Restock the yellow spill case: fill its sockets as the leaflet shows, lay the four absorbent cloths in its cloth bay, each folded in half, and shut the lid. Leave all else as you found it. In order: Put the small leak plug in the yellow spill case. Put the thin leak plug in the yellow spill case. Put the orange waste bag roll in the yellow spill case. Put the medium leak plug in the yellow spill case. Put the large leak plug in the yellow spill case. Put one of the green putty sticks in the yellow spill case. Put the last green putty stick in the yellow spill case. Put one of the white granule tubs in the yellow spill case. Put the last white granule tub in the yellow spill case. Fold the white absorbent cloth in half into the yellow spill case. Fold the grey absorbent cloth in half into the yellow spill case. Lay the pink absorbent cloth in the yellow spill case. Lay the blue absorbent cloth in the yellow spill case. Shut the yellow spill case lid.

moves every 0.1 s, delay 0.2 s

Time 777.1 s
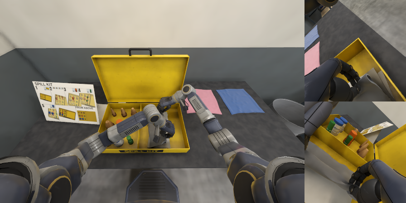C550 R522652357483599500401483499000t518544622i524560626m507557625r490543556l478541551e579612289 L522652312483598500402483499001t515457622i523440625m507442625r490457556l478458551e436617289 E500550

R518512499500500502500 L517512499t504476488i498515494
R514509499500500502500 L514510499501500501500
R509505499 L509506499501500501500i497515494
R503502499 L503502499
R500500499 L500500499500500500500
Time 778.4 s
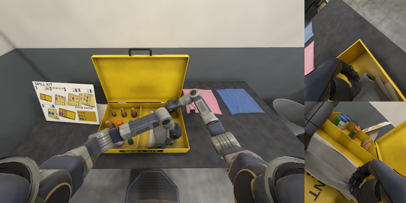C550 R531658357480598500402480499000t518544622i524560626m507557625r490543556l478541551e581613286 L531658313479598500402479499001t515458622i523441625m508443625r490457556l478458551e443615292 E500550

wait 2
Rt501520490i497485494m499489494r500500501l500500501 Lt503479490i498513495m498511494r500500501
Rt499505497i498494497m499498497r500499502l501498502 Lt501493497i499505498m498503498r500501502l501502503
Rt498488501i499504499m500508500r500499505l501498505 Lt500511501i500495500m499493500r500501505l501502506
Rt497482503i499508500m500511501r500498505l501498507 Lt500517502i500491500m500490500r500502505l501502507
Rt497480503i500508500m500511501r500499504l500499506 Lt500519502i500490500m500489501l500501505
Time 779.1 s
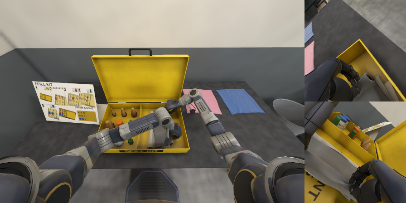C550 R531658357480598500402480499003t518542622i524561625m506559624r490542558l479540553e581613286 L531658312479598500402479500004t515459622i523440625m506441625r490458558l479460554e443615292 E500550

Rt498487502m500507501 Lt500512501i500494500m500494501r500500502l500501503
Rt500496500i500502500m500502500r500500502 Lt500504500i500499500r500500502
Rt500501500r500500502l501500501 Lt500499500r500500502
Ri500499500m500499500r500500502 Lr500500502
Rr500500502 Lr500500502
hold
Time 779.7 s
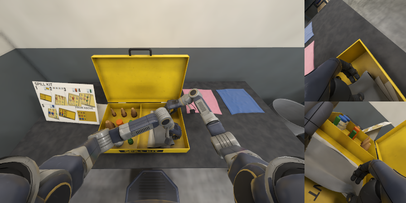C550 R531658357480598500402480499029t515525625i524569625m506569625r490541564l479539559e581613286 L531658312479598500402479499028t515475624i523432625m506431625r490459564l479461559e443615292 E500550

Lr500501501
Rr500499501 Lr500501501
R500495499t500492500i500508500m500508500 L500495499t500509500i500491500m500491500
R501486499t500489500i500511500m500511500e505495502 L501487499t500511500i500489500m500490500
R501477499e507494503 L501478499500500499500m500491500
R499471499500500499500e506494505 L499472499500500498500e499491510
R494469498500500497500e504492507 L494469498500500497500
